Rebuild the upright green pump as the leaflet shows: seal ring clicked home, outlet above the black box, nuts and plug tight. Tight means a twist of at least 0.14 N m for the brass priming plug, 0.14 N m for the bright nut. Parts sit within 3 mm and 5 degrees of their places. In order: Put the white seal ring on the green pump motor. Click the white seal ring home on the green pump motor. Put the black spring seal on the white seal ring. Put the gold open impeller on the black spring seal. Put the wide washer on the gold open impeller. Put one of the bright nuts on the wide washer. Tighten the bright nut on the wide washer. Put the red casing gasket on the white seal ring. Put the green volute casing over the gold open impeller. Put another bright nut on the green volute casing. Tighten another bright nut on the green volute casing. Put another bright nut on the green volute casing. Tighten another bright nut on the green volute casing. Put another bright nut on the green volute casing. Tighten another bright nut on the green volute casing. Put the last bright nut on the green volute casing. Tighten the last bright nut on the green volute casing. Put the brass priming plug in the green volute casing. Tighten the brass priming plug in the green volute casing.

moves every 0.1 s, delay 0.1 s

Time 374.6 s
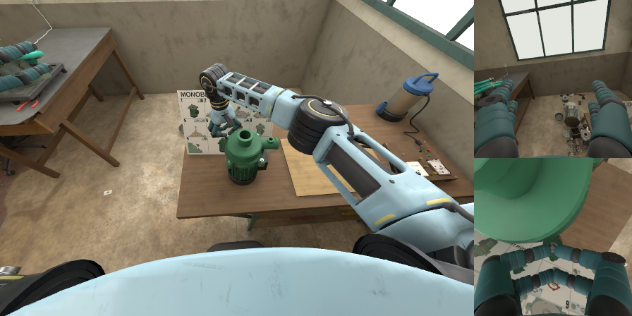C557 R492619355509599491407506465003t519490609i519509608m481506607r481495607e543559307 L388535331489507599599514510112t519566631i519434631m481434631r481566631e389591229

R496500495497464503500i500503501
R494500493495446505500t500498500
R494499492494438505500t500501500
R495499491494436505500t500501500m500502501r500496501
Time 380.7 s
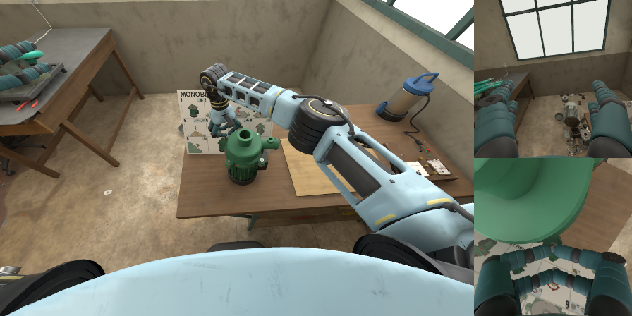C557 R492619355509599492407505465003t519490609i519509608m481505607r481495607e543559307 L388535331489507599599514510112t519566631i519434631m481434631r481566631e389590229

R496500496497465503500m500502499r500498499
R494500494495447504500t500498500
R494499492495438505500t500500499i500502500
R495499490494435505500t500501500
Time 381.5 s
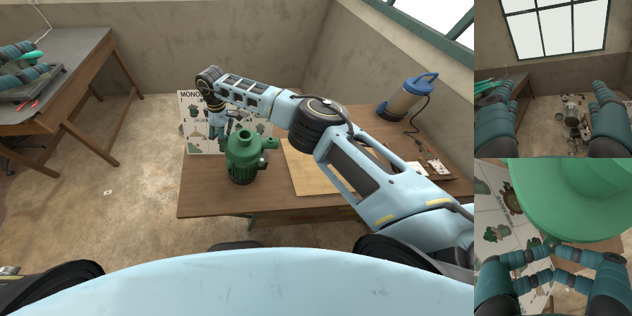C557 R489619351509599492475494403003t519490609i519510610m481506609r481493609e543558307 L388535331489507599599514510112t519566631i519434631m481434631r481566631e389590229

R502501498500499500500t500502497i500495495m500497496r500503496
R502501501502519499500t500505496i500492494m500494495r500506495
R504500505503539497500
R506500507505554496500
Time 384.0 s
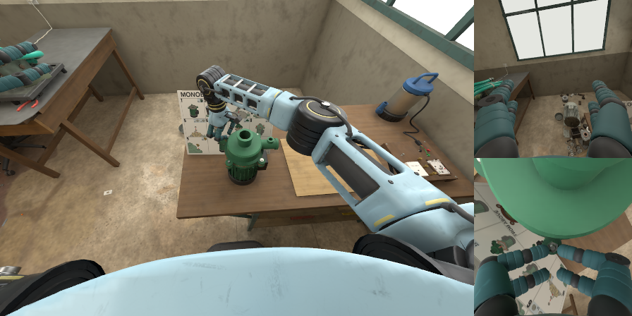C557 R489619353509599492451498413009t519488609i519513609m481512609r481488609e542559307 L388535331489507599599514510112t519566631i519434631m481434631r481566631e389591229

Rt500501500i500495500m500495500
R501500498500500500500t500498500i500501500m500495500r500505500
Rt500504497i500495496m500496497r500504497
Rt500511492i500486488m500487488r500513489
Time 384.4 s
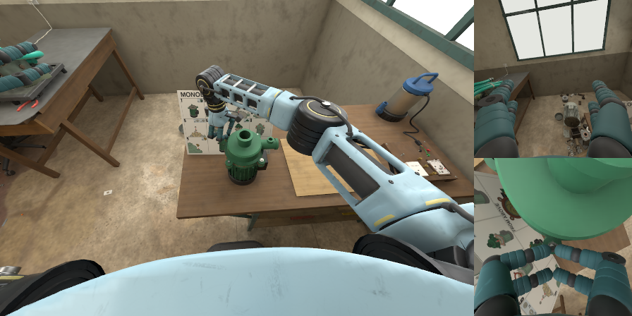C557 R489619352509599492455497411003t519490609i519510609m481507609r481492609e542559307 L388535331489507599599514510112t519566631i519434631m481434631r481566631e389591229

Rt500516486i500479479m500481478r500519479
Rt500517483i500477474m500480476r500520477
Rt500517484m500481478r500519479
Rm500481479
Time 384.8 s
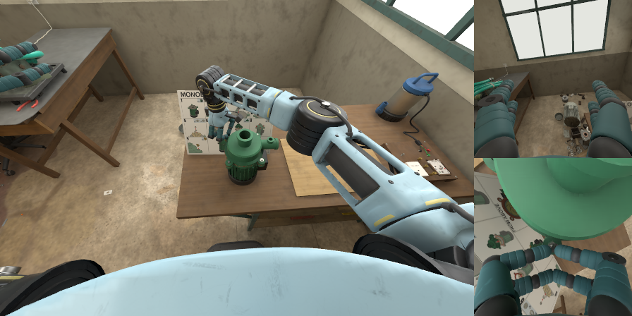C557 R489619352510599492454497411003t519491609i519510609m481505606r481495606e542559306 L388535331489507599599514510112t519566631i519434631m481434631r481566631e389591229

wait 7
R502500499500505500500
R502500500501511500500
R502500501502515499500
R503500501502517499500
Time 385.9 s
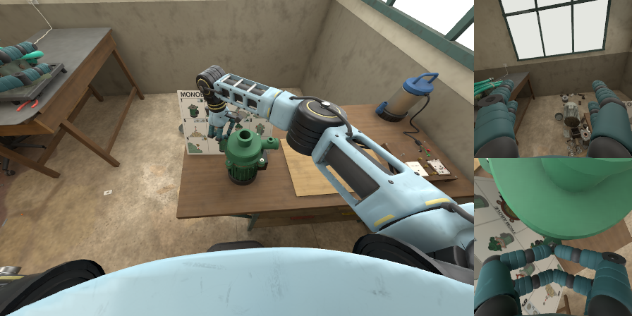C557 R489619353509599492448497414003t519491609i519510609m481505606r481495606e542559306 L388535331489507599599514510112t519566631i519434631m481434631r481566631e389591229

R503500501502519499500
R503500501502519499500
R503500501502520498500
R503500501502519498500
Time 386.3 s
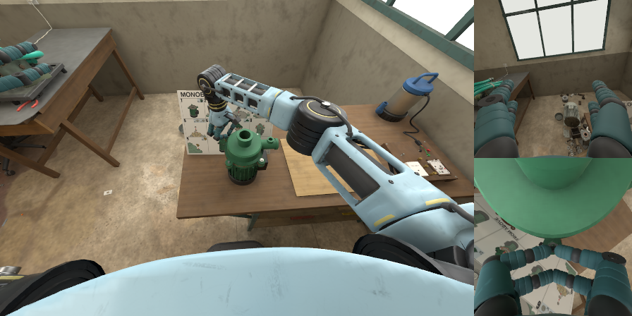C557 R490619353509599492431500428003t519491609i519510609m481505606r481495606e542559306 L388535331489507599599514510112t519566631i519434631m481434631r481566631e389591229

R504500501502519498500
R503500501502518499500
R503500500502514499500
hold
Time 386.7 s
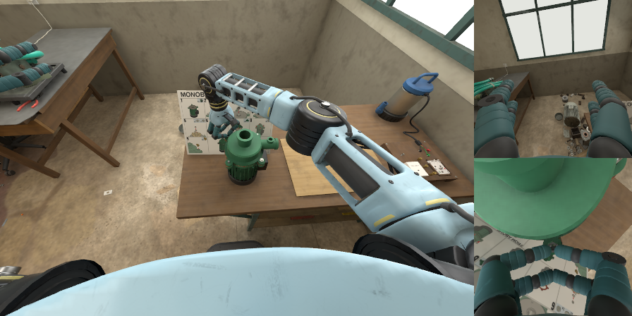C557 R491619354509599491420502441003t519491609i519510609m481505606r481495606e542559306 L388535331489507599599514510112t519566631i519434631m481434631r481566631e389591229

hold
hold
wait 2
R501500499500501500500t500510493i500486489m500489491r500511491
Rt500499500i500499500m500501500r500501500
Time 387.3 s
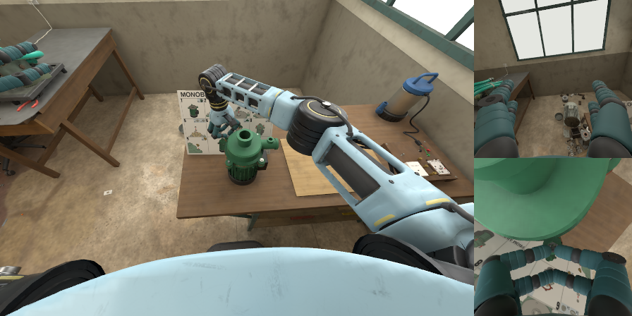C557 R491619354509599492417503444003t519490609i519510608m481505606r481495606e542559307 L388535331489507599599514510112t519566631i519434631m481434631r481566631e389591229

Rt500498500i500502500m500502500r500498500
Rt500497500i500504500m500503499r500497499
Rt500497500m500501499r500498499
Ri500501500
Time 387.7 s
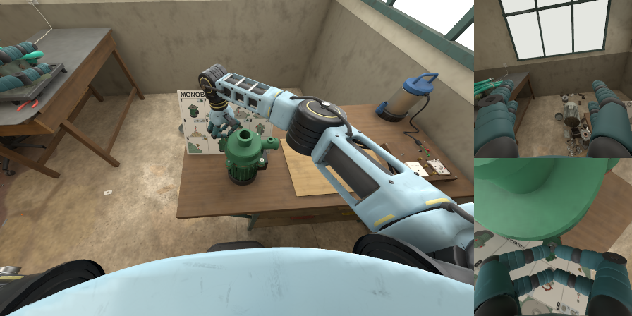C557 R491619354509599492417503445007t519488609i519512608m481508607r481493607e542559306 L388535331489507599599514510112t519566631i519434631m481434631r481566631e389591229

Rt500499500m500503501r500497501
Rm500504501r500496501
R501499498500498500500t500501500m500504502r500496502
R500499497499484501500i500500501
R498499495498472503500
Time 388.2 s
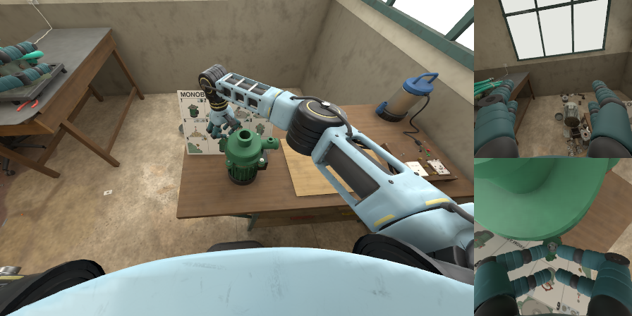C557 R491619354509599492417503445009t519487609i519512608m481511608r481489607e542559306 L388535331489507599599514510112t519566631i519434631m481434631r481566631e389591229

R498499495498473503500r500499501
Rt500505500i500495500m500496500r500504501
hold
R501500499499498500500t500499500i500495500m500495500r500505500
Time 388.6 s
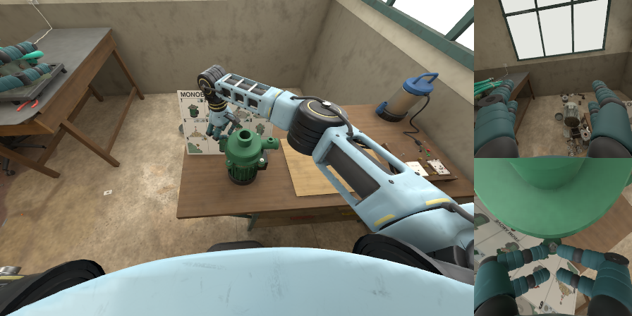C557 R490619353509599492433500426006t519489609i519511609m481512609r481488609e542559307 L388535331489507599599514510112t519566631i519434631m481434631r481566631e389591229

Ri500500499m500495500r500505500
R501501499500500500500t500501499i500499499m500498500r500502500
Rt500505498i500495496m500498497r500503497
R502500499i500495497m500498497
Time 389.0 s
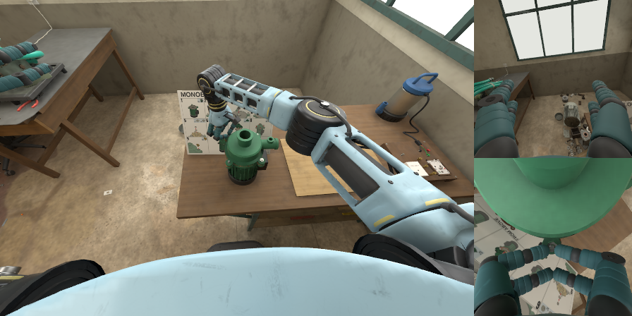C557 R490619353509599492435500424004t519489609i519510609m481507609r481493609e542559307 L388535331489507599599514510112t519566631i519434631m481434631r481566631e389591229

hold
Ri500493496m500497498r500503498
Rr500503498
Rt500505497i500492495m500496497r500504497
hold
Ri500491494m500495497r500505497
Rt500506496i500490493m500495496r500505496
hold
Rt500507495i500489492m500494495r500506495
R502500499500501500500
R502500499501505500500i500488491m500493495r500507495
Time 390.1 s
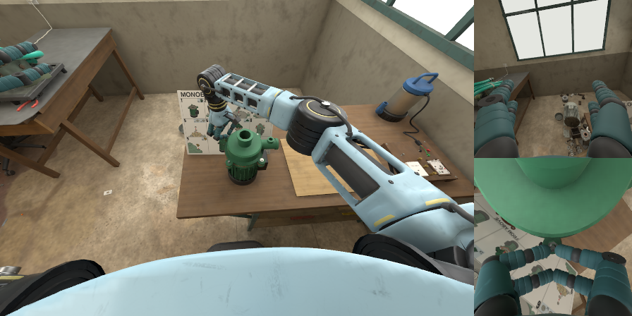C557 R490619353509599492435500424004t519490609i519510609m481506607r481495607e542559306 L388535331489507599599514510112t519566631i519434631m481434631r481566631e389591229

R503500500501511499500
R503500500502515499500t500508494i500487490m500492494r500508494
R504500501502518499500
R504500501502519499500t500509493i500486489m500491493r500509493
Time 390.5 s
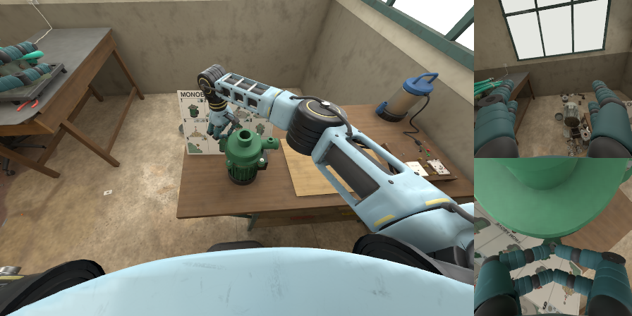C557 R490619354509599492427501432003t519490609i519510609m481506607r481495607e542559307 L388535331489507599599514510112t519566631i519434631m481434631r481566631e389591229

R504500501502519499500
R504500501502519498500t500510493i500486489m500490493r500510492
R504500500502519498500
R504500500502519498500t500510492i500485488m500489492r500511491
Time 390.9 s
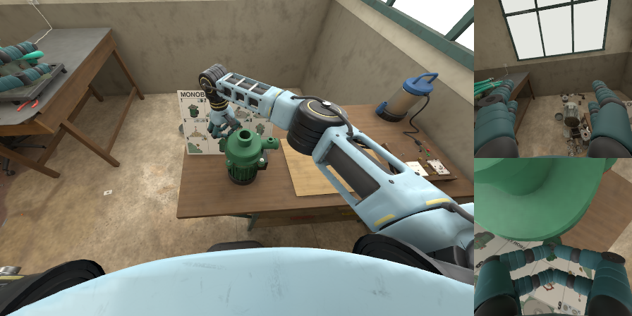C557 R491619354509599492414504449003t519490609i519509609m481505607r481495607e542559307 L388535331489507599599514510112t519566631i519434631m481434631r481566631e389591229

R504500500502519499500
R504501500502519499500t500512491i500484486m500489490r500512490
R504501500502518499500
R504501500501514499500t500512490i500482485m500488489r500513489
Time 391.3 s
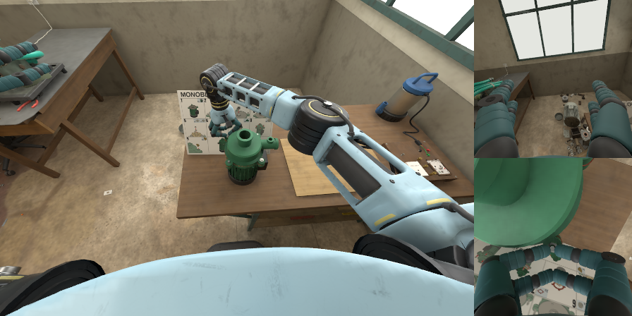C557 R492619355509599492406506467004t519490609i519510610m481505607r481495607e543559307 L388535331489507599599514510112t519566631i519434631m481434631r481566631e389591229

Ri500482484m500487489r500513488
Rt500510492i500482483m500486488r500514487
Rt500507497i500485487r500515487
Rt500507496i500485486m500485487r500515486
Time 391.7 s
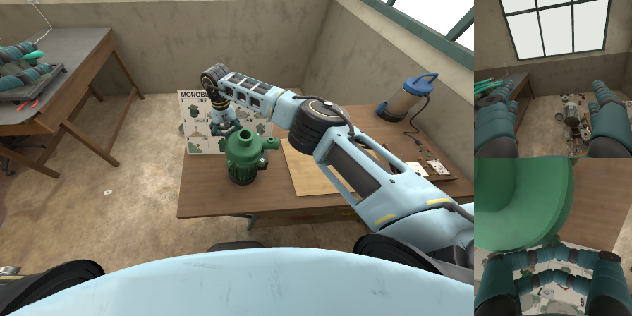C557 R492619355509599491403507476000t519496604i519505607m481505607r481495607e543559307 L388535331489507599599514510112t519566631i519434631m481434631r481566631e389591229

Ri500484486r500516486
Rt500507495i500484485m500485486
Rt500504498i500488490m500489491r500511491
Rt500496502i500499497m500500498r500500498
Rt500491504i500507501m500508502r500492501
Rt500490504i500508502m500509502r500491502
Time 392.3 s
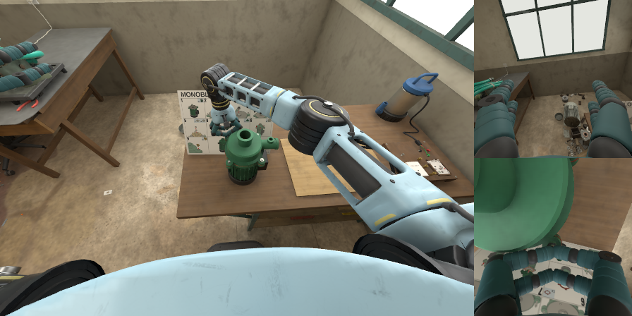C557 R492619355509599491403507477000t519493606i519507607m481507607r481493607e543559307 L388535331489507599599514510112t519566631i519434631m481434631r481566631e389591229

Ri500508502
Rt500497501i500507503
Rm500501500r500499500
Rt500501500i500503503
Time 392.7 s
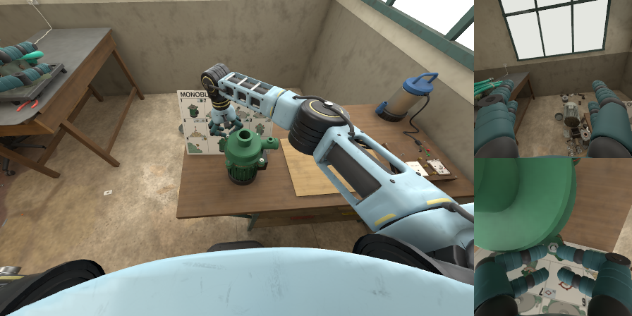C557 R492619355509599491403507476012t519486609i519514609m481514609r481486609e543559307 L388535331489507599599514510112t519566631i519434631m481434631r481566631e389591229

R500499499500497500500i500499500m500499500
R499499498499485502500i500498500
R497500497498470503500t500501500r500501500
R495500495497458504500
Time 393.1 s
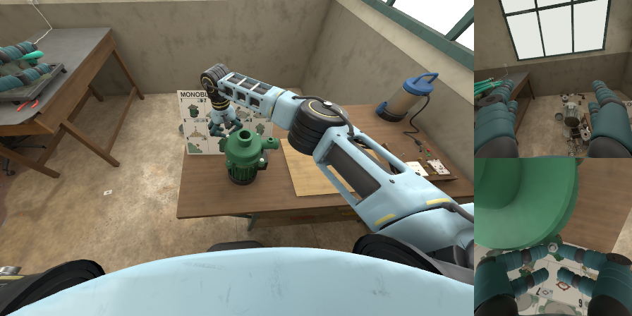C557 R492619355509599492407505464010t519487609i519513609m481513609r481487609e543559307 L388535331489507599599514510112t519566631i519434631m481434631r481566631e389591229

R495500494496455504500
R496500495497466503500
Rt500505500i500495499m500495500r500505500
Ri500495499
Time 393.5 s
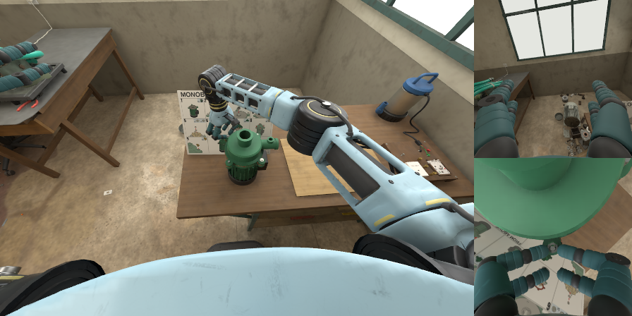C557 R490620354509599492428501431008t519488609i519512609m481512609r481488609e542559307 L388535331489507599599514510112t519566631i519434631m481434631r481566631e389591229

R501499498500498500500t500499500i500495500r500505500
R501500498i500501500m500495500r500505500
Rt500498500m500495500r500504500
Rt500504499i500496498m500497498r500503498
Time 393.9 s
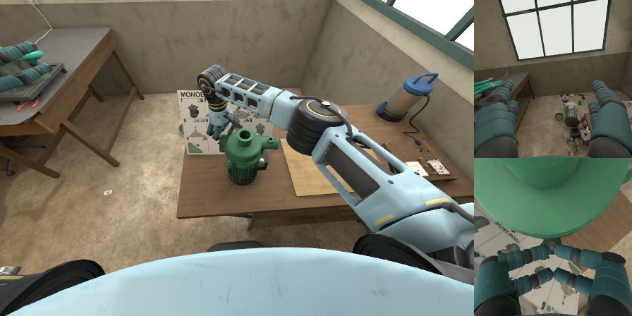C557 R490619354509599492429501429005t519488609i519510609m481507609r481493609e542559307 L388535331489507599599514510112t519566631i519434631m481434631r481566631e389591229

Rr500502497
Ri500495498
hold
Rt500503498i500495497
Rm500498498r500503498
Rt500504498i500494496m500497498
Rm500496497r500504497
Rt500504497i500493495
Rt500505497i500492495m500495497r500505497
hold
R502500499500501500500t500506496i500491494m500494496r500506496
R502500499501505500500
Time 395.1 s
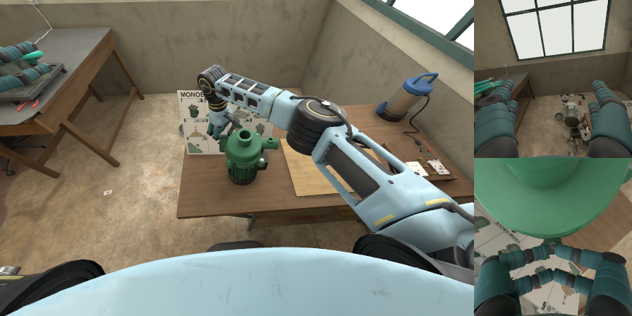C557 R490619354509599492429501429004t519490609i519510609m481506608r481494608e542559306 L388535331489507599599514510112t519566631i519434631m481434631r481566631e389591229

R503500500501511499500i500490493m500494495r500507495
R503500500502515499500t500507495i500489492m500493494r500507494
R504500501502518499500m500492494r500508494
R504500501502518499500t500508494i500488491r500509493
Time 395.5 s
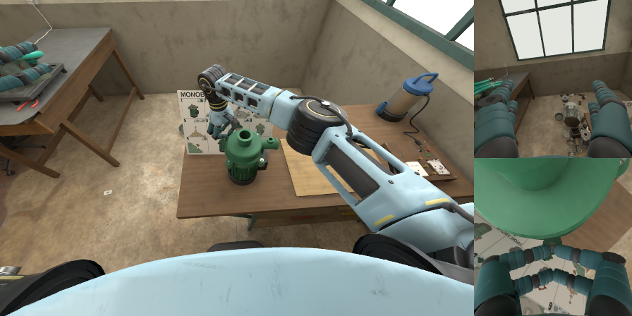C557 R490619354509599492420503440003t519490609i519509609m481506607r481495607e542559307 L388535331489507599599514510112t519566631i519434631m481434631r481566631e389591229

R504500501502519499500m500491493
R504500500502519499500
R504501500502519499500t500509493i500487490m500490492r500510492
R504501500502519498500
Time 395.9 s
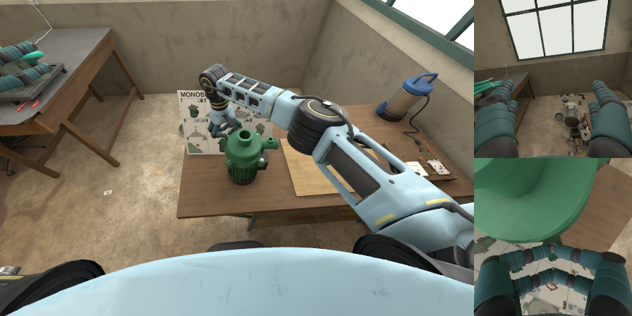C557 R491619355509599492410505457003t519490609i519509609m481505607r481495607e543559307 L388535331489507599599514510112t519566631i519434631m481434631r481566631e389591229

R504501500502519498500t500510492i500486488m500489491r500511491
R504501500501514499500
Rt500511492i500484487m500488490r500512490
hold
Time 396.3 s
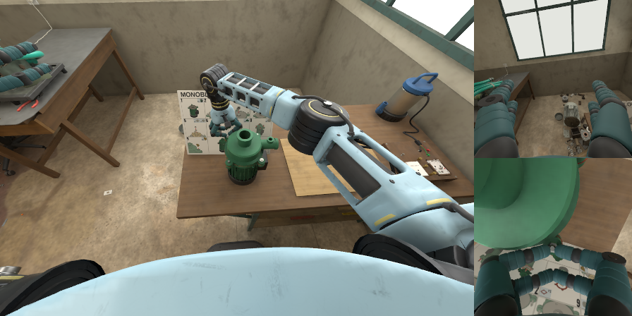C557 R492619355509599492404507472004t519489609i519510609m481505607r481495607e543559307 L388535331489507599599514510112t519566631i519434631m481434631r481566631e389591229

Rt500512491i500483486m500488489r500513489
hold
Rt500512490i500482484m500487488r500513488
Rt500510493i500486489m500489491r500511491
Rt500503498i500495497m500496497r500504497
R501501500501501500500t500499500i500501500m500501500r500499500
Rt500497500i500503500m500503500r500497500
hold
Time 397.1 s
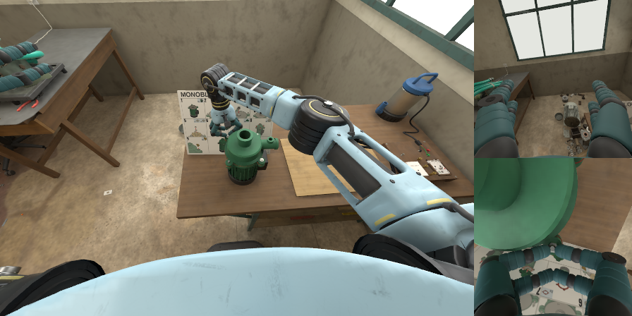C557 R492619355509599492404507473005t519489609i519510609m481507608r481494608e543559307 L388535331489507599599514510112t519566631i519434631m481434631r481566631e389591229

Rt500499500
hold
Rm500503500r500497500
Rm500503501r500496501
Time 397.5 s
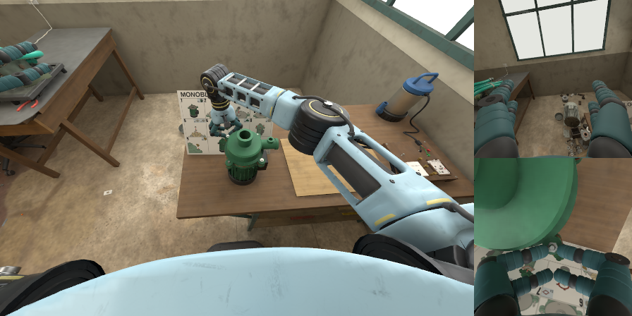C557 R492619355509599492404507473009t519487609i519513609m481509607r481492607e543559307 L388535331489507599599514510112t519566631i519434631m481434631r481566631e389591229

R502497498t500497500i500503500m500507501r500493501
R502481498m500506501r500494501
R502462499
R506445500m500502501
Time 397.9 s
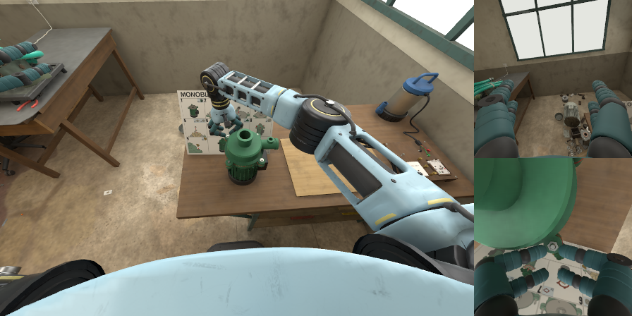C557 R492615355509599492404507474014t519485609i519515609m481515608r481485609e544557307 L388535331489507599599514510112t519566631i519434631m481434631r481566631e389591229

R513436500499498500500
R527437503499496501500e521476506
R541444505499495501500e533481506
R556458509500493501500e544483505
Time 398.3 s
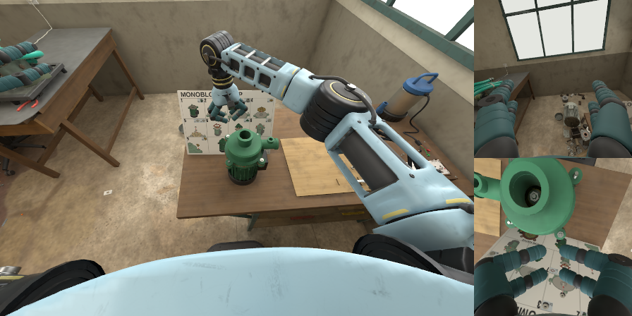C557 R498596356508599492405506471015t519484609i519516609m481516609r481484609e551550309 L388535331489507599599514510112t519566631i519434631m481434631r481566631e389591229

R566471510500492501500e552485503
R572483511500491501500
R575491512499490501500
R576498512499490501500
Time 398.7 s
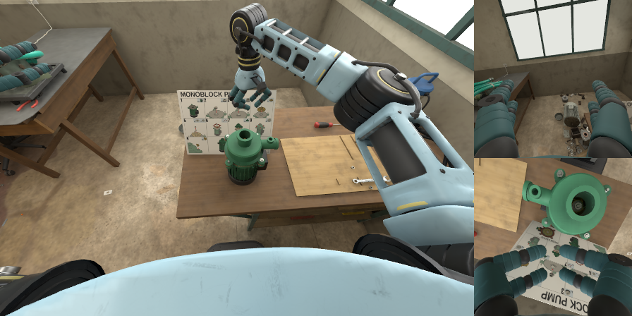C557 R516589359508600494407505463015t519484609i519516609m481516609r481484609e564546310 L388535331489507599599514510112t519566631i519434631m481434631r481566631e389591229

R575501513499490501500
R575505514500490501500
R574507515500490501500
R574510516500490501500
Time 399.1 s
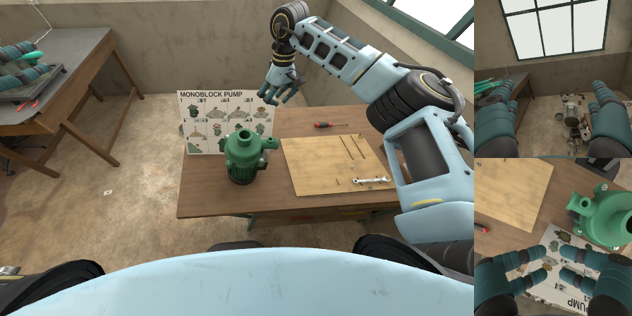C557 R539589364507600494412503453015t519484609i519516609m481516609r481484609e580546307 L388535331489507599599514510112t519566631i519434631m481434631r481566631e389591229

R573513517500490501500
R572516518501491501500
R571518519501491501500
R570520519501490501500
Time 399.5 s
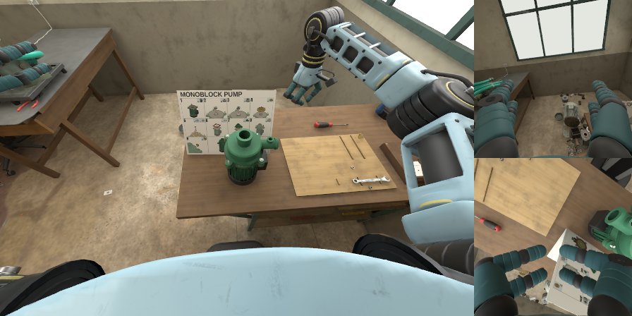C557 R562593369505600494417501444015t519484609i519516609m481516609r481484609e589548303 L388535331489507599599514510112t519566631i519434631m481434631r481566631e388591229

R570522518501490501500
R570525513501490501500
R569528507502490501500
R567531498502489501500
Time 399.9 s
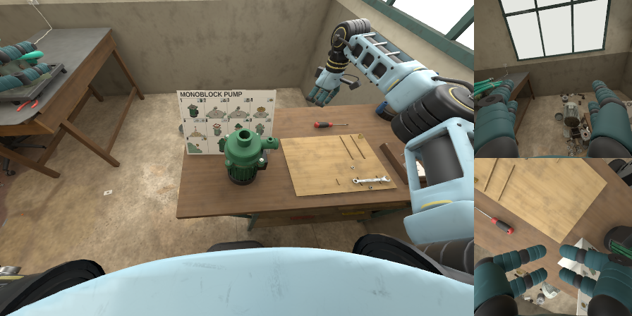C557 R584601375504600495424499435015t519484609i519516609m481516609r481484609e592549302 L388535331489507599599514510112t519566631i519434631m481434631r481566631e388591229

R564535488502489501500
R559538478502489500500
R555541469501490500500
R550542463501490501500
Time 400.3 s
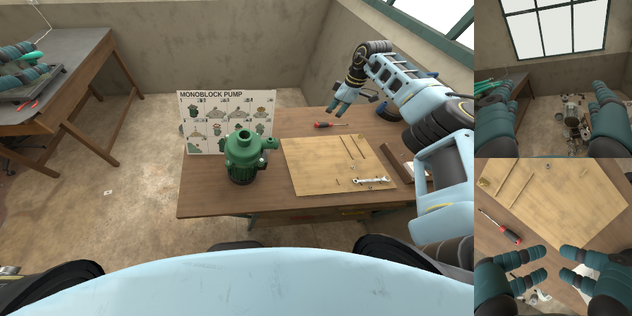C557 R605614370503600497433500425015t519484609i519516609m481516609r481484609e602555295 L388535331489507599599514510112t519566631i519434631m481434631r481566631e388591229

R547542459501490501500
R545542457501490501500
R544542456501490501500
R542544456501490501500
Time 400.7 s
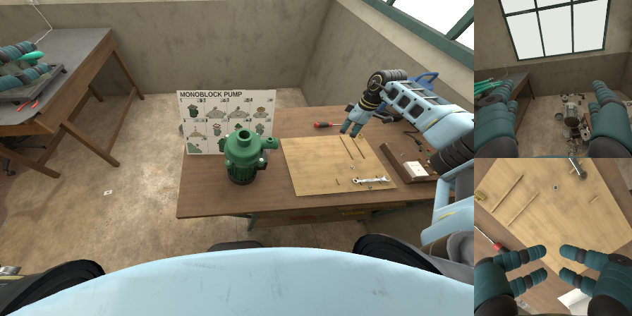C557 R620627358502600498442500419015t519484609i519516609m481516609r481484609e613559283 L388535331489507599599514510112t519566631i519434631m481434631r481566631e388591229

R540546458501490502500
R536549463501490501500
R531550469501491501500
R522548477501492501500
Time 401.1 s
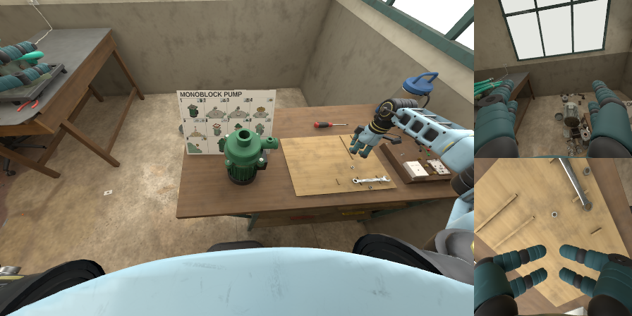C557 R631643346501600499451500413015t519484609i519516609m481516609r481484609e617562275 L388535331489507599599514510112t519566631i519434631m481434631r481566631e388591229

R514544485501493501500
R507536492501495500500
R503527496500496500500
R501516497
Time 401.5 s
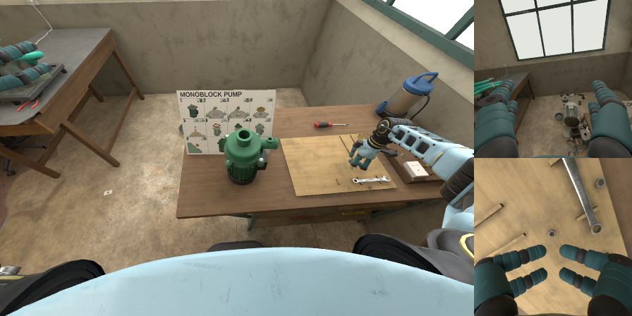C557 R635655342500600500457500410015t519484609i519516609m481516609r481484609e616566276 L388535331489507599599514510112t519566631i519434631m481434631r481566631e388591229

R500508498
hold
hold
hold
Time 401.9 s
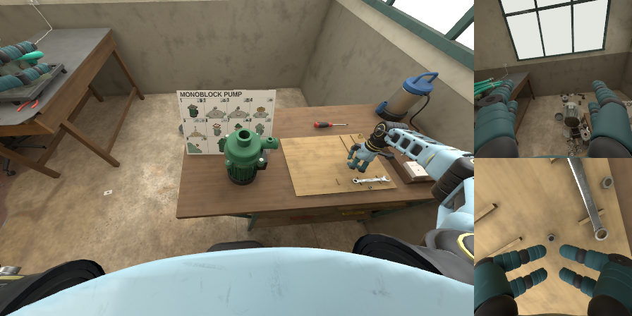C557 R635658342500600499458499409015t519484609i519516609m481516609r481484609e615568277 L388535331489507599599514510112t519566631i519434631m481434631r481566631e388591229

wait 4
R498499499
hold
hold
hold
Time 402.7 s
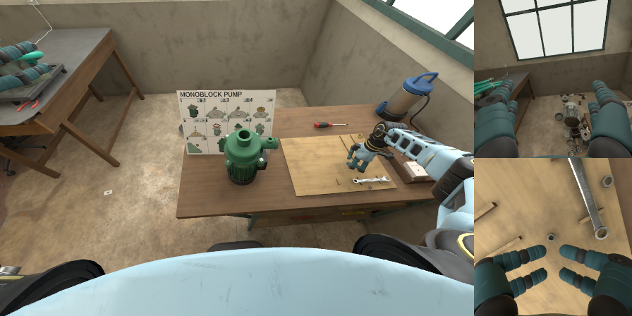C557 R635658342500600500458500409015t519484609i519516609m481516609r481484609e615568277 L388535331489507599599514510112t519566631i519434631m481434631r481566631e388591229

hold
R500508500
R501516501
R500520501501501500500
R500519501
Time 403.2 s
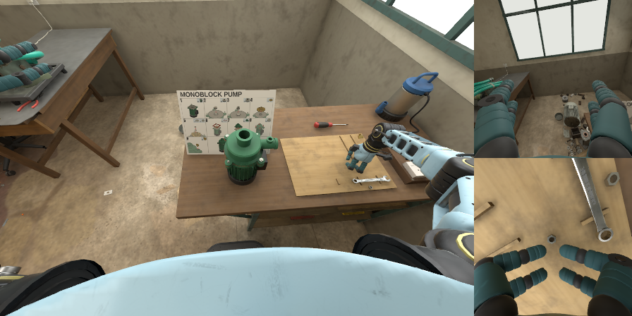C557 R635661343499600500458499409015t519484609i519516609m481516609r481484609e612571279 L388535331489507599599514510112t519566631i519434631m481434631r481566631e388591229

R500516500
R500511499
R500507499
R500503499
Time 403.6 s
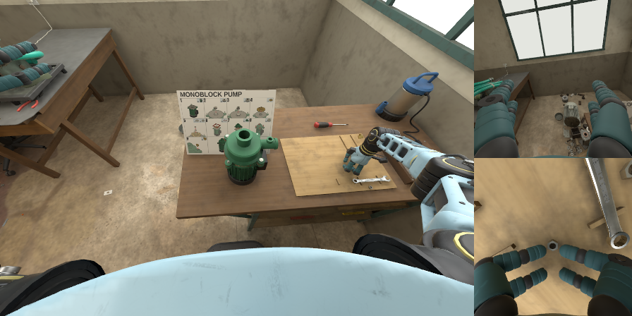C557 R635666343500600500457500410015t519484609i519516609m481516609r481484609e610574280 L388535331489507599599514510112t519566631i519434631m481434631r481566631e388591229

hold
Rt500505500i500495500m500495500r500505500
hold
Ri500495500m500495500
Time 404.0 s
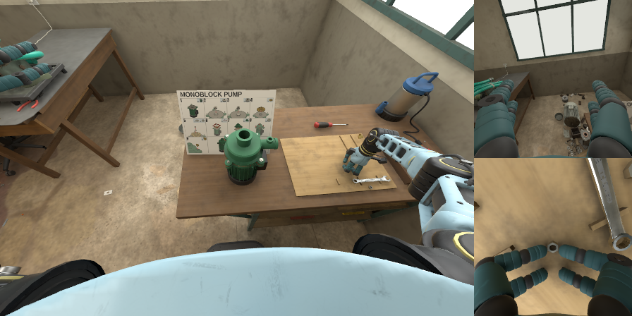C557 R635666343500600500457500410010t519487609i519514609m481514609r481486609e609574281 L388535331489507599599514510112t519566631i519434631m481434631r481566631e388591229

Rt500499500i500500499m500495500r500505500
Rt500499500i500500499m500495500r500505500
Rm500495500r500505500
Rm500495500r500505500
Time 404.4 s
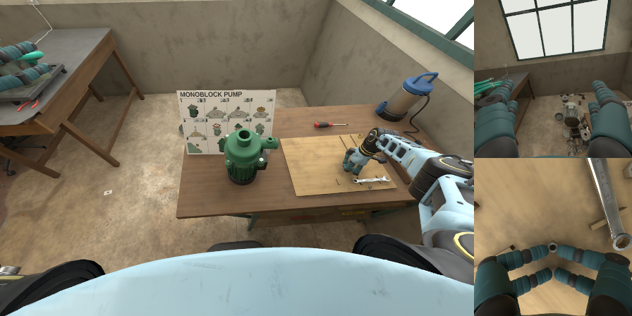C557 R635666343500600500457500410009t519487609i519513609m481507609r481493609e609574281 L388535331489507599599514510112t519566631i519434631m481434631r481566631e388591229

Rt500501499i500498499m500499498r500501499
Rt500503498i500496498m500498497r500502497
hold
Ri500496498m500497497
Ri500497499m500497498r500502499
Rt500501500
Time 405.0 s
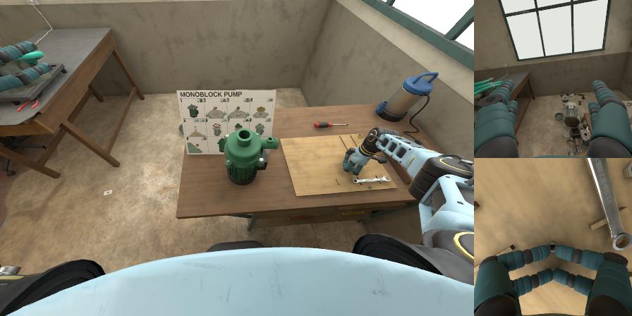C557 R635666343500600500457500410003t519490607i519510607m481506608r481494608e610574281 L388535331489507599599514510112t519566631i519434631m481434631r481566631e388591229

R500499499
hold
hold
R500499499i500498499r500503499
hold
